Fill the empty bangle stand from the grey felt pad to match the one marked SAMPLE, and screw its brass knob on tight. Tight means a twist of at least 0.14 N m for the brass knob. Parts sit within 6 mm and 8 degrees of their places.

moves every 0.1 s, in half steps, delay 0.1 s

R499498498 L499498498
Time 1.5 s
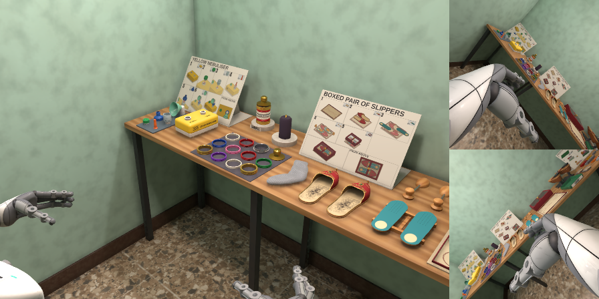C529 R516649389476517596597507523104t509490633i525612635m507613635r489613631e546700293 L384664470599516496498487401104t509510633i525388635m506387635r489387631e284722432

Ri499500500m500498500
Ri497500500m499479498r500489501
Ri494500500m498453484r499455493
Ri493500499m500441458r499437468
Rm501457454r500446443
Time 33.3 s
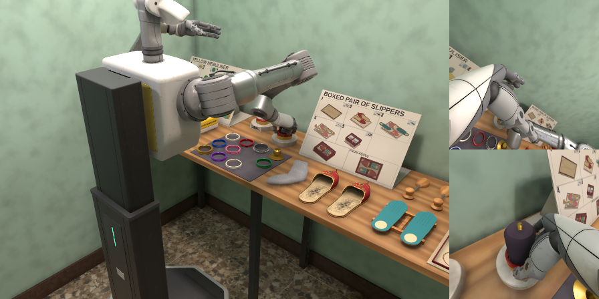C529 R566703665506584553599502484042t512511634i516590636m507549567r489547560e561603583 L484589670586516451453487413104t509510633i525388635m506387635r489387631e377647682

Rt499511500i501490500
R501496496t499512500
Rt499512500
Rt498511499
Rt498511499
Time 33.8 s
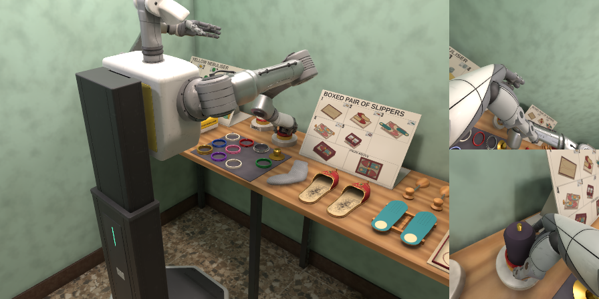C529 R566702665507584554599502484042t512511634i517590636m507549567r489547560e561603583 L484589670586516451452487413104t509510633i525388635m506387635r489387631e377647682

Rt498510499
Rt499506500i500494500
Rt500501500i500499500
R499498493t500499500i500501500
R499498487
R496494473t500499500i500501500
R492490452t500499500i500501500
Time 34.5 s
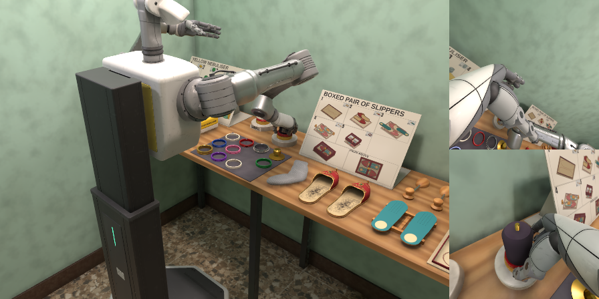C529 R566702664506584554599502484044t512510634i517592636m507549567r489547560e562603582 L484589670586516451452487413104t509510633i525388635m506387635r489387631e377647682

R483486430t499496500i500505500m500499503r500499502
R469486413t499495500m500498507r500499505e519468473
R445488409500498500500i499504500m500498508r500499506
R422492419499496501500m500499508r500499506
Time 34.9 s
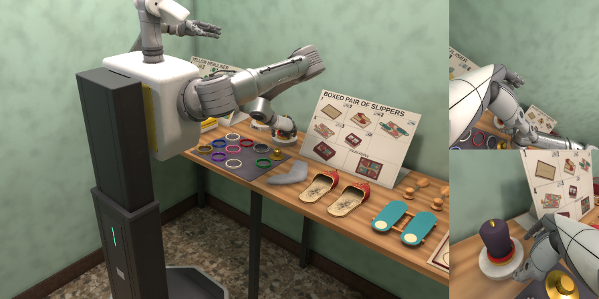C529 R562700649506584554599502485049t511506634i517597636m507547572r489546564e566598577 L484589670586516451452487413104t509510633i525388635m506387635r489387631e377647682

R406498429499496501500t500498500m500500506r500499505
R401500435497494500500r500498504
R399502436499494499500r500499503
R398500435500494500500
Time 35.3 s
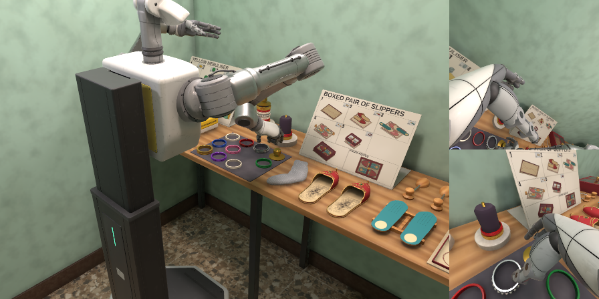C529 R543699635504584554599502489052t511504634i516598636m507547579r489544570e565596578 L484589670586516451452487413104t509510633i525388635m506387635r489387631e377647682

R398502435499494501500r500500501
R398504435499494501500
R402508436500494500500m500500501e453546546
R406518440500494500500e437542558
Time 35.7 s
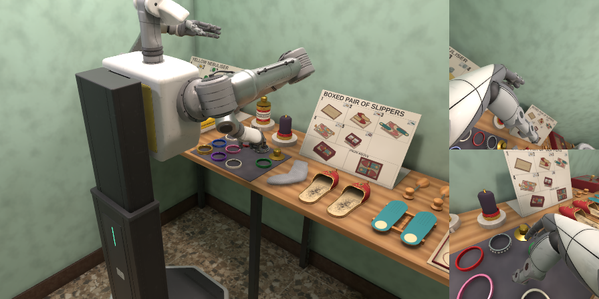C529 R523699621502584554600503493052t511504634i516598636m507547580r489544571e559602585 L484589670586516451452487413104t509510633i525388635m506387635r489387631e377647682

R416528448500496500500e425542561
R430534456500496500500e437548547
R451528467
R478516480
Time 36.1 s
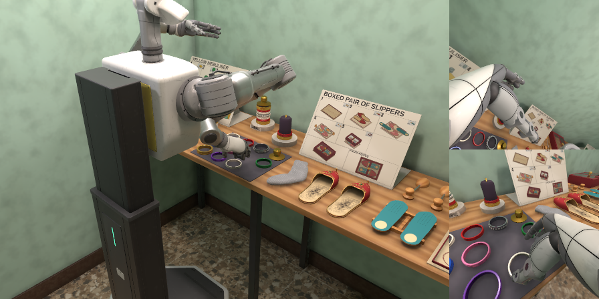C529 R509704612500584554600502496052t511504634i516598636m507547580r489544571e546611596 L484589670586516451452487413104t509510633i525388635m506387635r489387631e377647682

hold
hold
R499500499
hold
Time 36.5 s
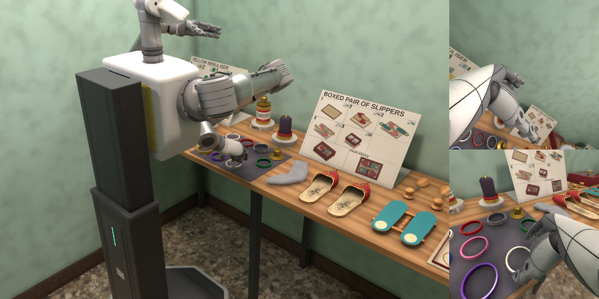C529 R506706610500584554600502496052t511504634i516598636m507547580r489544571e543615597 L484589670586516451452487413104t509510633i525388635m506387635r489387631e378647682

hold
R499500499
hold
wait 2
R499516499
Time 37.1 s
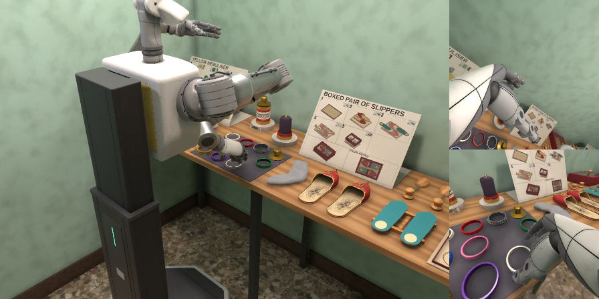C529 R506706610500584554600502496052t511504634i516598636m507547580r489544571e543615597 L484589670586516451452487413104t509510633i525388635m506387635r489387631e377647682

R499530499
R499530499500498500500
R501518499
R500510497
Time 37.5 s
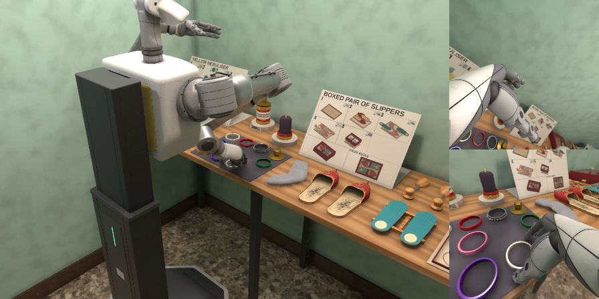C529 R505712611500584554600502497052t511504634i516598636m507547580r489544571e542619597 L484589670586516451453487413104t509510633i525388635m506387635r489387631e377647682

hold
R500502497
hold
hold
Rt500503500i500497500
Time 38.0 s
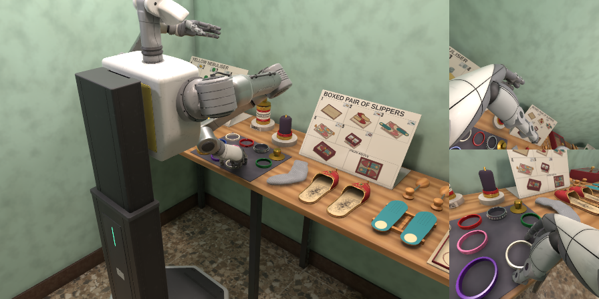C529 R505712611499584554600503497052t511504634i516598636m507547580r489544571e543619597 L484589670586516451452487413104t509510633i525388635m506387635r489387631e377647682

hold
Ri500497500
Rt501504500i500497500
Ri500497500
Ri500497500
Rt501505500i500497500
Ri500496500
hold
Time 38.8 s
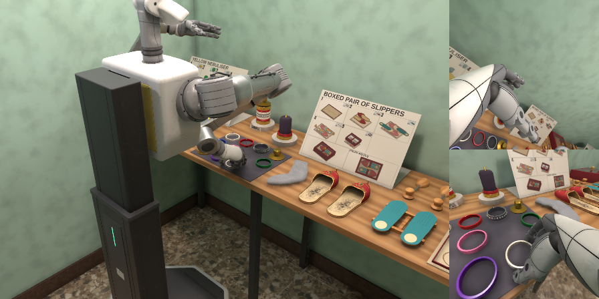C529 R505712611499584554600503497048t511505634i516592636m507547580r489544571e543619597 L484589670586516451452487413104t509510633i525388635m506387635r489387631e377647682

Rt501505500i500496500
Ri500496500
Rt501505500i500496499
Ri500500499
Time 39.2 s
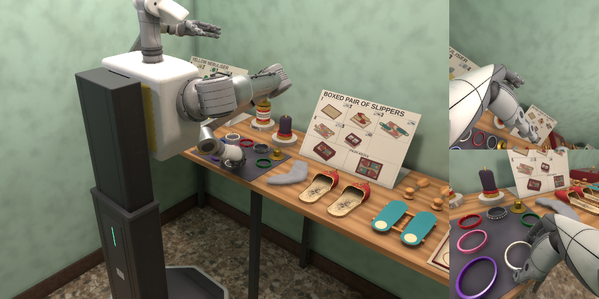C529 R505712611499584554600503497045t511507634i516589636m507547580r489544571e543619597 L484589670586516451452487413104t509510633i525388635m506387635r489387631e378647682

Ri500498500m500500499
Rt500509500i500493500m500500497r500500498
R501496499t501513500i501488500m500500496r500500497
R506474503499502499500t501513500i501490499r500500497
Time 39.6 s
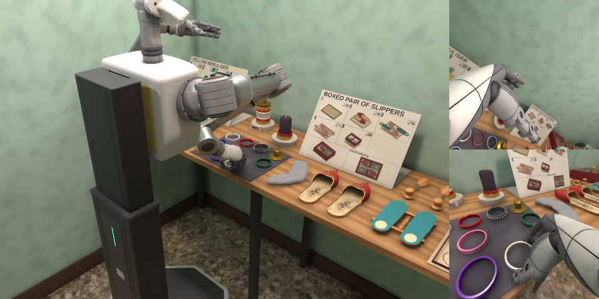C529 R505712611499584554600503497044t511507634i516587635m507547579r489544571e543619597 L484589670586516451452487413104t509510633i525388635m506387635r489387631e378647682

R513448510t500514500i501489499m500500497r500500497
R528432523500504500500t500513500m500500497r500500497
R543430536501504499500t500513500m500500497r500500497
R561438549501504499500t500512500m500500497r500500497
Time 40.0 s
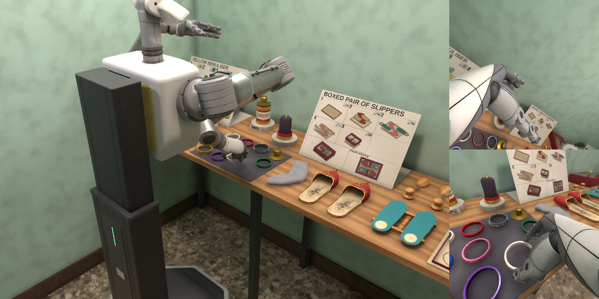C529 R508704613500585553600503495042t512509634i516587635m507547575r489544567e546611596 L484589670586516451452487413104t509510633i525388635m506387635r489387631e378647682

R573450561500504500500t500512499m500500497r500501497
R578456566501504501500t500512499m500500497r500501497
R578456566501504501500t500512499m500500497r500501497
R578456566500504500500t500512500m500501497r500501498
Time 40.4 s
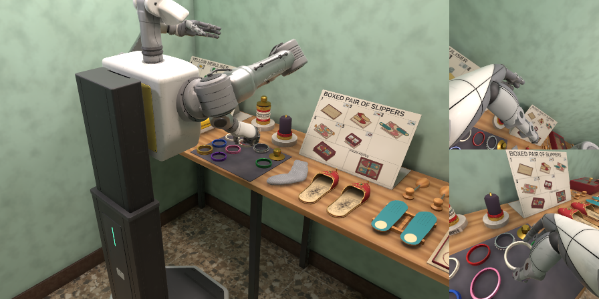C529 R522693626502585553600502492042t512509634i516587635m507547571r489545563e554594589 L484589670586516451453487413104t509510633i525388635m506387635r489387631e377647682

R578456564500504500500t500512500
R580456565501504499500t500512500r500502499e517454469
R578456566501504499500t500513499m500501499e516466473
R578460566500504500500t500512499e515478478
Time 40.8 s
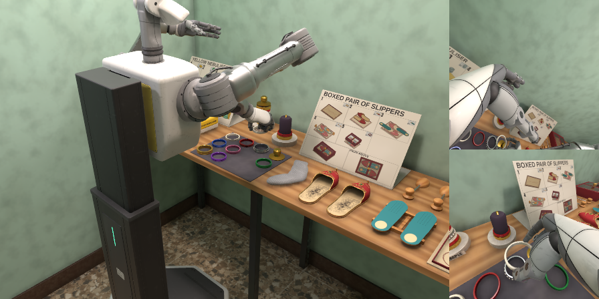C529 R538684640504585553599502489042t512509634i516587635m507548568r489546561e560584582 L484589670586516451453487413104t509510633i525388635m506387635r489387631e377647682

R581466566501504501500t500512499e512488483
R582476568503504500500t500512500i501488499
R581486566501504499500t500512500
R570494558t500512500
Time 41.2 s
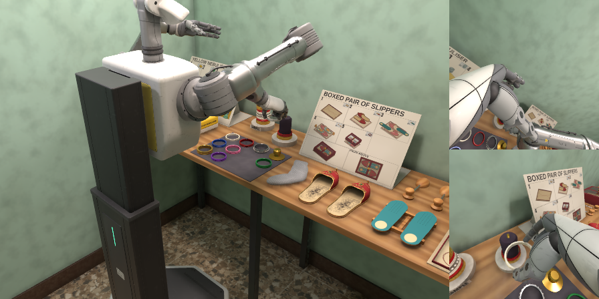C529 R555678655505585553599503486043t512509634i516587635m507549568r489547560e562580578 L484589670586516451453487413104t509510633i525388635m506387635r489387631e377647681

R556498546503502500500t500513499
R532500525503502500500t500513499
Rt500512499
Rt500512500
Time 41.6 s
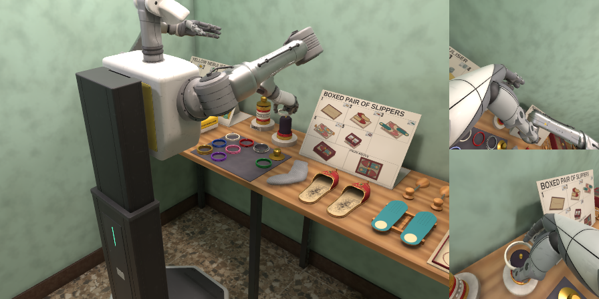C529 R566677666506585553599503484043t512509634i517587635m507549568r489547560e563584579 L484589670586516451453487413104t509510633i525388635m506387635r489387631e377647682

Rt500512500
Rt500512500
Rt500512499
R501506496t500512499
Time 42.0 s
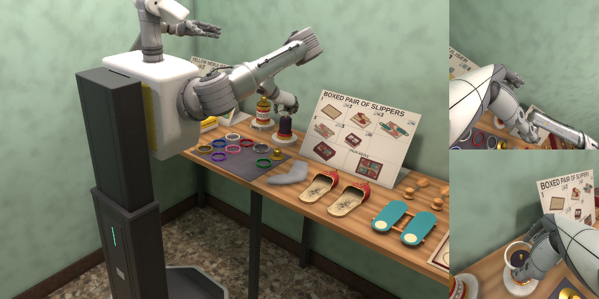C529 R566677666507584553599502484043t512509634i517587635m507549568r489547560e563584579 L484589670586516451453487413104t509510633i525388635m506387635r489387631e377647681

R502520493t500512499
R503536492t500512500
R502548493t500512500
R501558496t500512500
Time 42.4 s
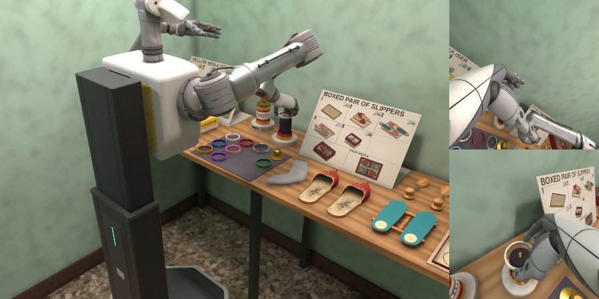C529 R567680665507584553599502484043t512509634i517587635m507549568r489547560e563587579 L484589670586516451452487413104t509510633i525388635m506387635r489387631e377647681

R500568497t500513499
R500568497t500513499
R499556496t500512499
R499534496t500512500
